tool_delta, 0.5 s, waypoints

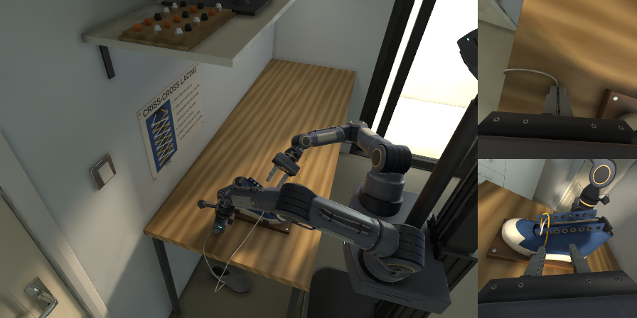R 150 927 932, -57 42 -71, -78 -55 30, 42. L -82 1028 767, -23 97 8, 16 -4 99, 3. Base. Camera 1047, 0 65 76, 100 0 0

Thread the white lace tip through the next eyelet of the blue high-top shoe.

R500500500 L493500499500499500527 B500500500
